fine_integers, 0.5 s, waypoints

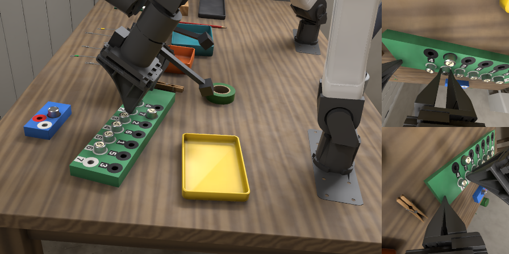R 415 173 30, 22 59 -78, 30 72 63, 0. L 426 269 34, 49 -4 -87, 10 100 0, 18. Camera 245 871 407, 10 -83 -55, -98 -17 8
41533,17308,3030,5443,28078,9987,0,42627,26944,3378,1301,26238,-275,1755

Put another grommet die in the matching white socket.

41531,17318,3033,5445,28077,9984,0,42638,27076,3375,1275,26244,-193,3255
